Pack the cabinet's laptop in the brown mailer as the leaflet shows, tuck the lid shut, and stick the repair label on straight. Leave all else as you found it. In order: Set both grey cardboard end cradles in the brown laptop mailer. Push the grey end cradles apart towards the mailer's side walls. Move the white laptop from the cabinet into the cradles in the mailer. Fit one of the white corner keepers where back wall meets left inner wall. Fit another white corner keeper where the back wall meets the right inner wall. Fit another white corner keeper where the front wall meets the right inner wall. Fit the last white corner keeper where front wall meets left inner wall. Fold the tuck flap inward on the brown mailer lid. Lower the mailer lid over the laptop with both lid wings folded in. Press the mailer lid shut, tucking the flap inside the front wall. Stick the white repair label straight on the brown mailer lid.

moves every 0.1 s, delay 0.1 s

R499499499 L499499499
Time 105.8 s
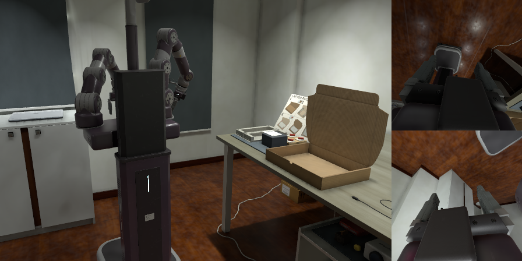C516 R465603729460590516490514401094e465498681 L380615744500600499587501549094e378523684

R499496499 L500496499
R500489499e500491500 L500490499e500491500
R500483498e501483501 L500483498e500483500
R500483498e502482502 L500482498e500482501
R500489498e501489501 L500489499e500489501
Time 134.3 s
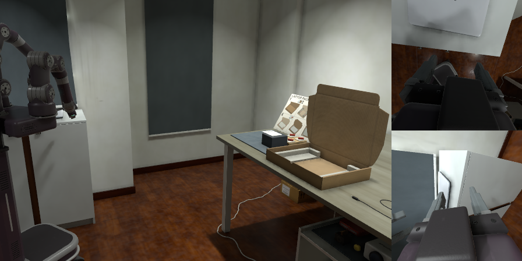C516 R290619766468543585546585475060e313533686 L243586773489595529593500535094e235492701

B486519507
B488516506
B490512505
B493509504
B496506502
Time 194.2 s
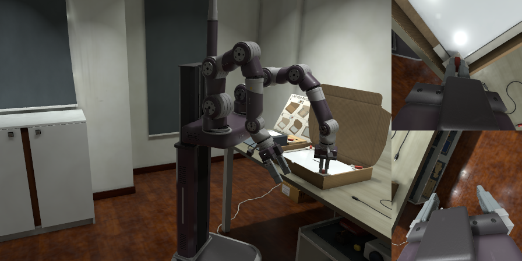C516 R591628536549582470448500414093e551513563 L654650601508598520593500462012e620537619

L500501501
L500500501
hold
hold
L500503501
L500508501
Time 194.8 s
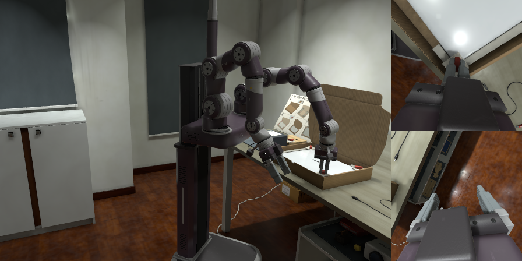C516 R591628536549582470448500414093e551513563 L654651601508598519593500462012e620538619

L500510501
L500509501
L500506502
L500505502
L500503502
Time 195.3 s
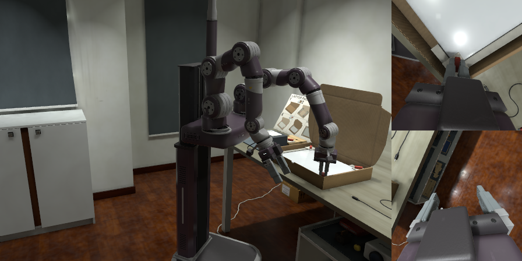C516 R591628536549582470448500414093e551513563 L654654600508598520593500462012e621541618

L500502502500500500517
L500501502
hold
hold
L499498502
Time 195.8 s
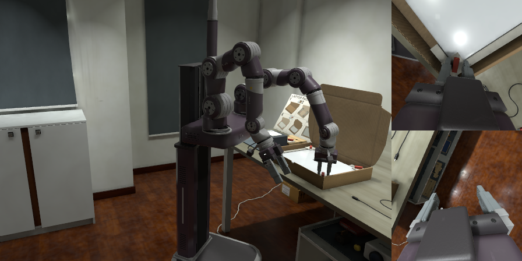C516 R591628535549582470448500414093e551513563 L654654600508598520593500462029e621541618

L498484501
L498468502499501501500
L496465514500506502500
L493470530500511503500
L491480543500515505500
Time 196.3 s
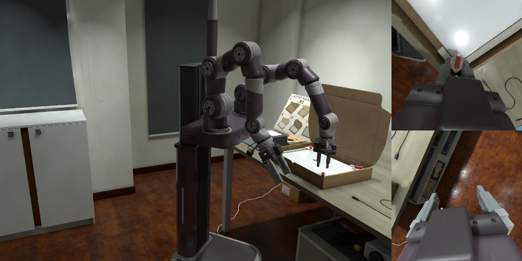C516 R591628536549582470448500414093e551513563 L653642604508598519590501457029e619531621

L491488552501517506500
L491492555501518506500
L489493555500517506500
L489492556499516506500
L489492556499515505500
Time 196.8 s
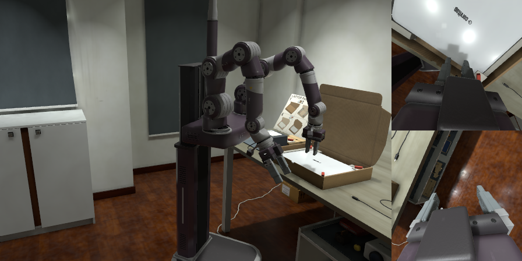C516 R591628536549582470448500414093e551513563 L647636632503599515572509431029e618518638

L489492555500513505500
L489492555499512505500
L489492555499511504500
L490492555499510503500
L490492555498509503500
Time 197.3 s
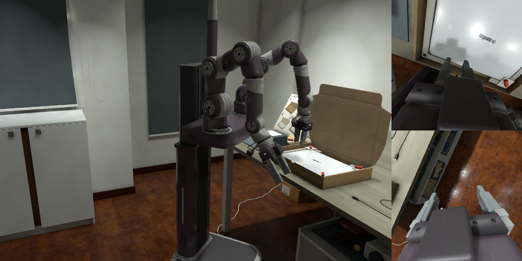C516 R591628536549582470448500414093e551513563 L641632661498599511553510416029e618510658

L490492555498508503500
L492493556498508502500
L494494556499508502500
L497497555499509501500
L501499555498511501500
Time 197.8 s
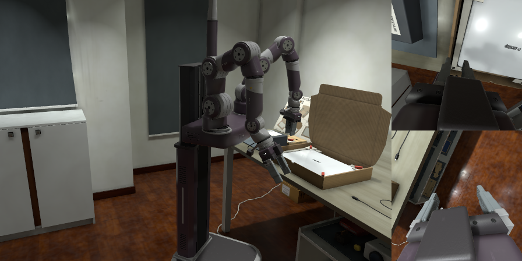C516 R591628536549582470448500414093e551513563 L636629690496600505539507408029e616506679

L507502555499513500500
L512505554499515500500
L518509552499518499500
L523512549499521499503
L526515547500523499500
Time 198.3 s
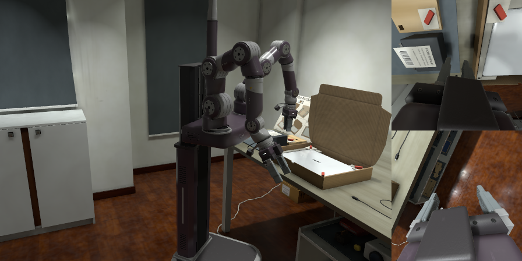C516 R591628536549582470448500414093e551513563 L642633719497600501511501401029e616512699

L528517545500525498500
L529517544500526498500
L527516541500524498500
L517509525500515498500
L506502509501506498500
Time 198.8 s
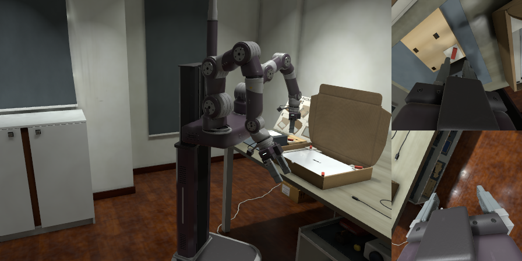C516 R591628536549582470448500414093e551513563 L656642742499600499468499405032e622529714

hold
hold
hold
hold
hold
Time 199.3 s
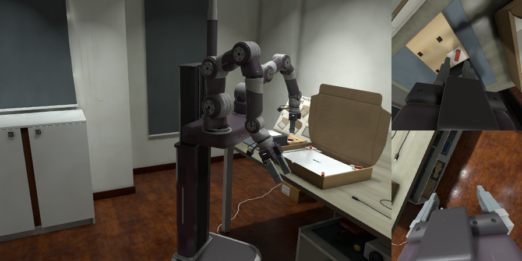C516 R591628536549582470448500414093e551513563 L656642743500600500465500406032e623530715

hold
L499498498
hold
hold
hold
L499511498
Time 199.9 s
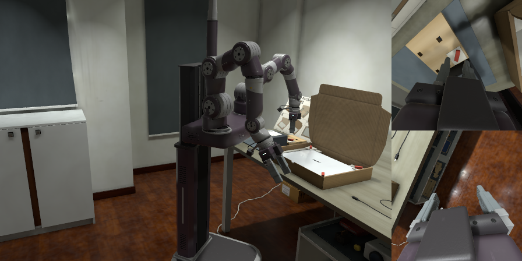C516 R591628536549582470448500414093e551513563 L656642742500600500465500406032e623530715

L498523497500501500500
L498526498500502500500
L499523498
L499519498
L499514499
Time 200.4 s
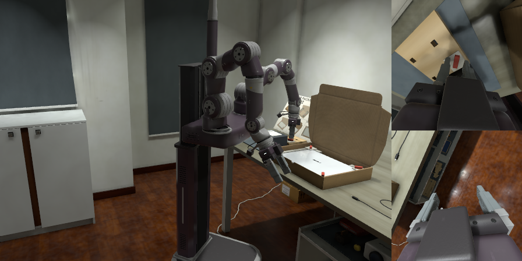C516 R591628536549582470448500414093e551513563 L656653742500600500463500407032e625538717

L499507500
L499501500500500500478
hold
hold
L499499499500500500496
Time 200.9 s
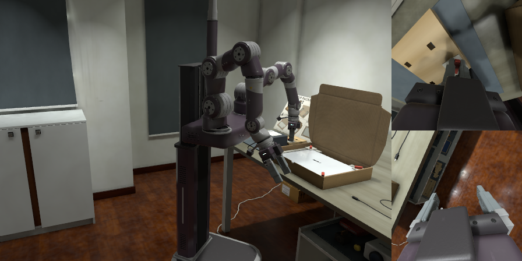C516 R591628536549582470448500414093e551513563 L656657742500600500463500407012e626541717

hold
hold
L499497499
L499486499
L499473499
L499463500
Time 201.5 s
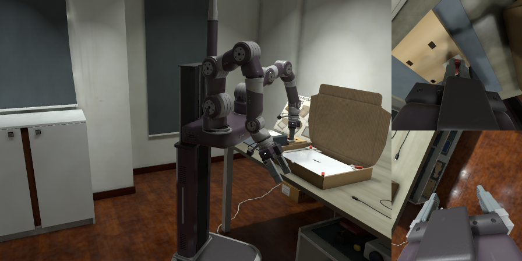C516 R591628536549582470448500414093e551513563 L656653742500600500463500407012e626539717

L500460501
L495459505500496500500
L488459510500491500500
L476462512500486500500
L466467509500482501500
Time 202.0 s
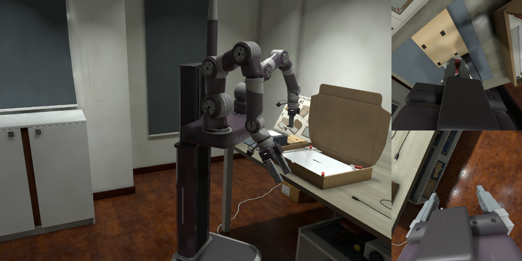C516 R591628536549582470448500414093e551513563 L653632744501600500472501404012e619524713

L464480490499484501500
L467492470499489501500
L472501457500492501500
L477507453500495500500
L480509452499497500500
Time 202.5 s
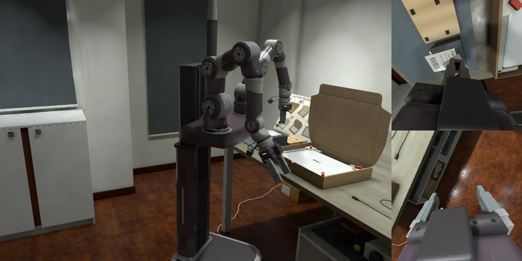C516 R591628536549582470448500414093e551513563 L637626732500600501494501400012e609511707

L481510451499499500500
L481511451499504500500
L482511451499509500500
L482510451499512500500
L482511450500515500500
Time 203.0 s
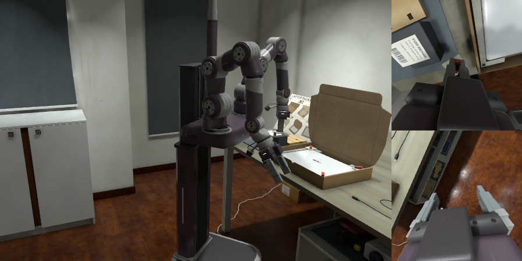C516 R591628536549582470448500414093e551513563 L627632705500600500487500401012e610508696

L482511450500517500500
L483509454499518501500
L490505472500511501500
Le484504489
L499500499499501500500
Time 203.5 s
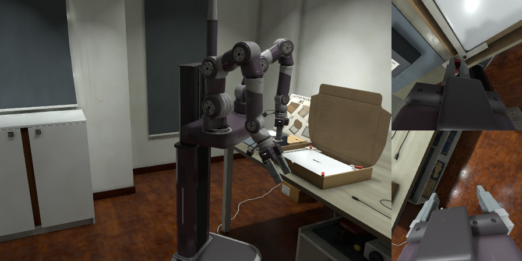C516 R591628536549582470448500414093e551513563 L621637684500600501463500407012e616510683

Le481502496
Le481502495
Le481502495
Le481502495
Le481502495
hold
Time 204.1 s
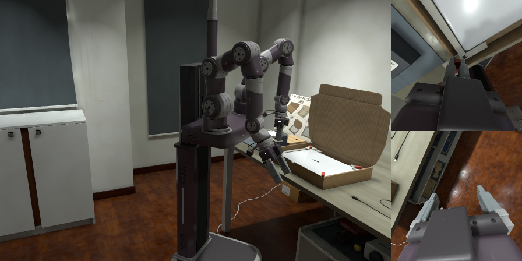C516 R591628536549582470448500414093e551513563 L621637684500600500463500407012e616510683

hold
L499509492
L500518484500500501500
L501521481
L501520482
L500516489500500500500
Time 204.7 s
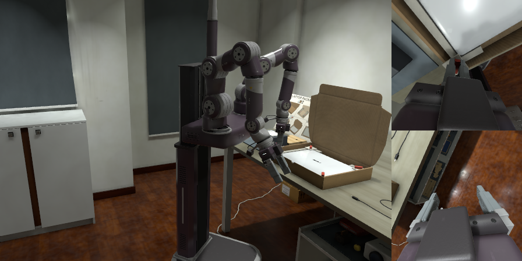C516 R591628536549582470448500414093e551513563 L621645678498600500463500407012e623516679

L499511496
L499507500
L500505500
L499502499
L498501498
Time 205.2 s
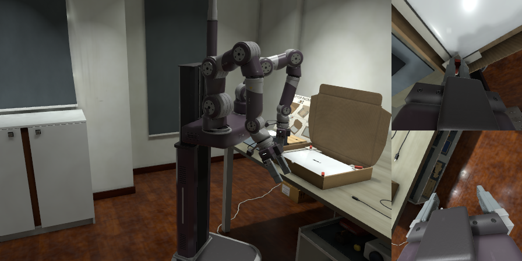C516 R591628536549582470448500414093e551513563 L621650676498600500463500407012e628522677

L499500499
L501500499
L502500501
L502500502
L500500502
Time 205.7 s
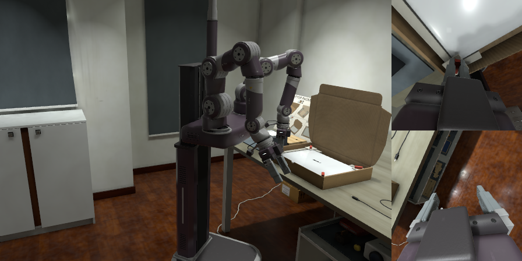C516 R591628536549582470448500414093e551513563 L621650676498600500463499407012e628523676

L498500502
L499501501
L499502500
hold
L500500500
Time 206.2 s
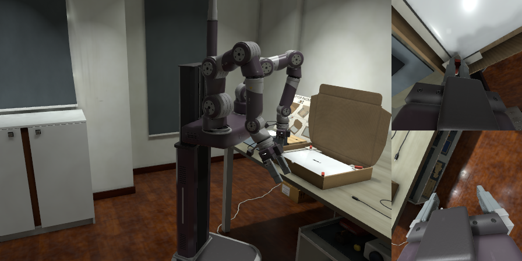C516 R591628536549582470448500414093e551513563 L621651676498600500463500407012e629524677

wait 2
L499504500
L499508500
L499510500
L499509500
L499505501
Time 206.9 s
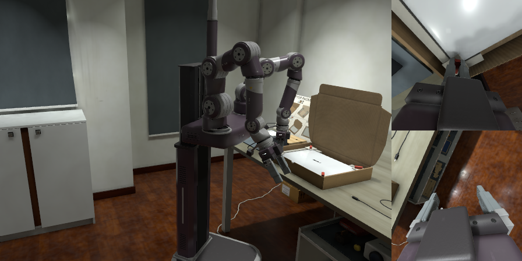C516 R591628536549582470448500414093e551513563 L621654676498600500463500407012e631527677

hold
L499503501
L499501500500500501517
hold
hold
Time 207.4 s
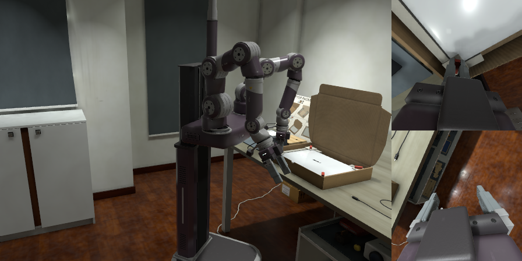C516 R591628536549582470448500414093e551513563 L621654676499600500463500407024e631527677

hold
L499499501
L499486501
L501471499500501500500
L504465494500503500500
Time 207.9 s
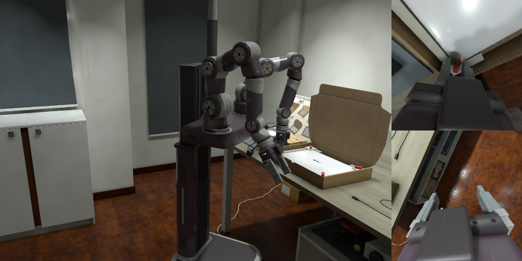C516 R591628536549582470448500414093e551513563 L621652676498600500463500407029e629525677

L510467487500506500503
L522474478500509496500
L532481471499510492508
L536484467498507487500
L538483466496502482507
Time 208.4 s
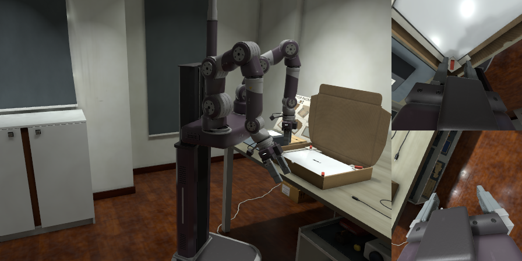C516 R591628536549582470448500414093e551513563 L631637668505600500452503412040e619510668

L537482464493500480500
L537482464491499480508
L537482464489499480500
L537482464488498481507
L537481464487497481500
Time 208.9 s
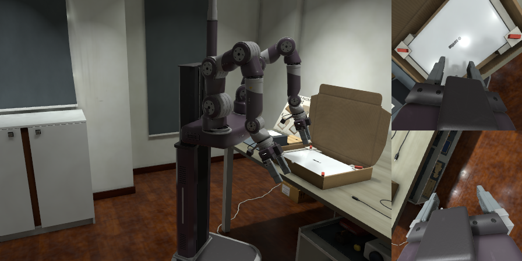C516 R591628536549582470448500414093e551513563 L652628650539592490454510412055e614508659

L537480464486498482508
L536480465485498483500
L533482468485498484500
L520488480490499489500
L506494493
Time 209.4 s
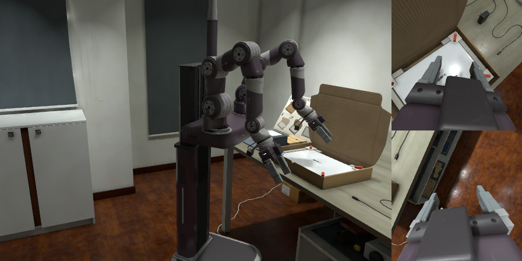C516 R591628536549582470448500414093e551513563 L672619631566570473460502408070e616511653

L500497499498500499500
hold
hold
hold
B500499502
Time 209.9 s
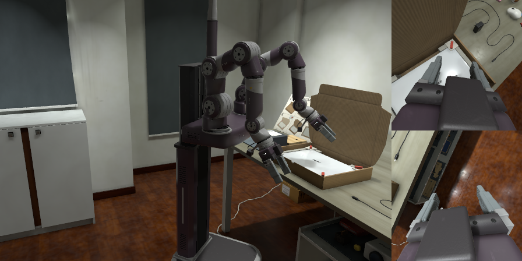C516 R591628536549582470448500414093e551513563 L674618630568567471461500408070e616512653

B500497510
B499493520
B499489531
B499486541
B499483549
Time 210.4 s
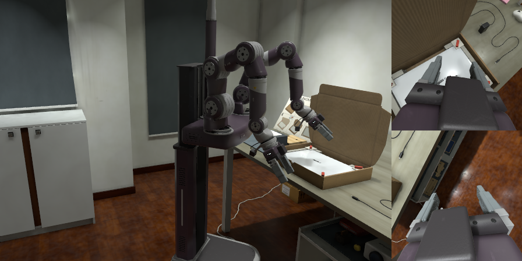C516 R596628537551582474455500411093e553513561 L672618637570567476468500405070e614512655

B499480557
B499478565
B499477570
B499475575
B499474578
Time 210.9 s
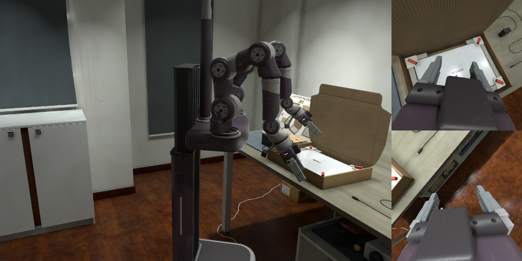C516 R612628544556582487477500403093e564513558 L662618659574567493491500400070e602512663

B499473579
B499473578
B499473577
B499475575
B499476570
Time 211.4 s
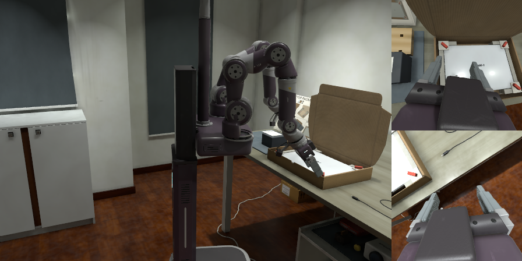C516 R629628557557582503507500400093e579513556 L644618682573567515520500402070e585512668

B499479563
B499481556
B499484548
B499487539
B499490529
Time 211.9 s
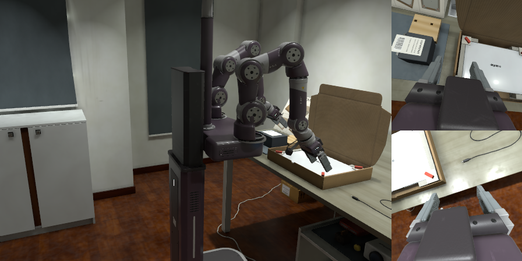C516 R639628570555582516528500404093e591513559 L626618695568567530541500409070e571512669

B499493519
hold
hold
hold
hold
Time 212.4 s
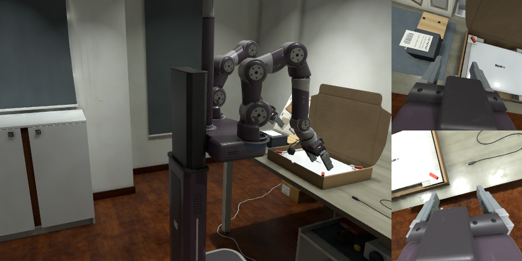C516 R640628573554582518532500405093e594513560 L622618697567567534545500411070e567512668

hold
hold
R513486510504506501500e502490505 Le499500500
R527473520509511502495e499482510 Le498500500
R533468525511513502500
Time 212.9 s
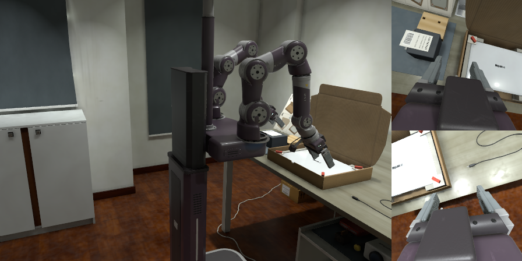C516 R644624576554582519526504404093e594511561 L622617697567567534545500411070e567512668

R532468524510514502496
R533467524511515501500
R533467524511515501500
R532468523511514502500
R532467524512515502495
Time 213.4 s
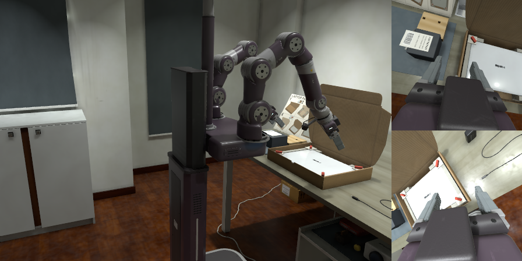C516 R662607590556581520499525403085e592504565 L622618697567567534545500411070e566512668

R532468524512515502500e503500505
R532468525513514502497e504502506 Le500500500
R532467526513514502500e508503506
R532467526513514503497e512503507
R532468525513515503500e513504509
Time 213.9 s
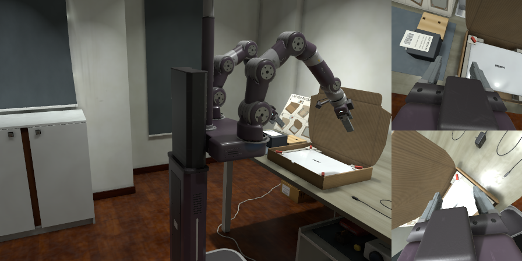C516 R680590605556579523471545416074e594503568 L622618697567567534545500411070e566512668

R532468524513515503497e515505509
R532467524513515503500e517507510
R532467524513515503500e519509511
R532467524514515503500e522511512 Le500500501
R533469523514515503495
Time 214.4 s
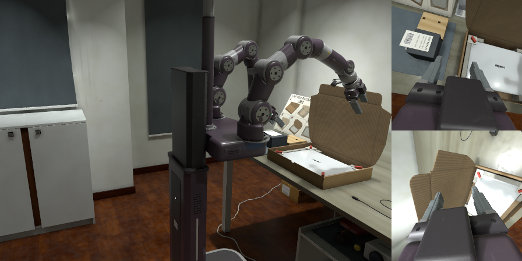C516 R697573619556579526445559441071e603507574 L622618697567567534545500411070e567512668

R533473523513514503500
R533480522511512502500
R529499518507508501500
R525516513
R523524510501501498500
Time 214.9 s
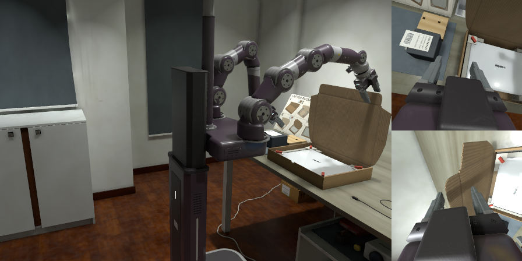C516 R714565631556578528430563465066e618519582 L622618697567567534545500411070e566512668

R519525507501500498471
R506517502501499498500
R495508497502499495478
R491507495505500488500
R493508496508500481495
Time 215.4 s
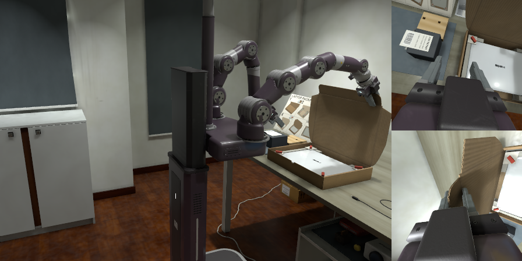C516 R718572634561573531434568468028e622527585 L622618697567567533545500411070e566512668

R496508497510499476500
R498508497510499473496
R497507497511500472500
R496507498512499472497
R496507498511499473500
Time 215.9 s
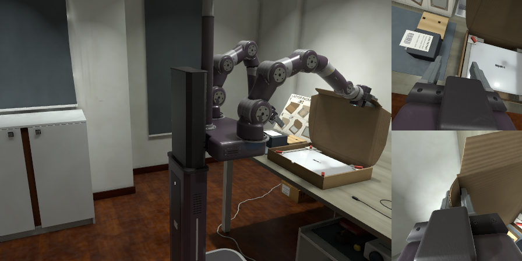C516 R716572632586530542473595488022e612520580 L622618697567567533545500411070e567512668

R497508498511500473495
R497508498511500472500
R496508498512500472495
R495508497512500472500
R494508497511500473500
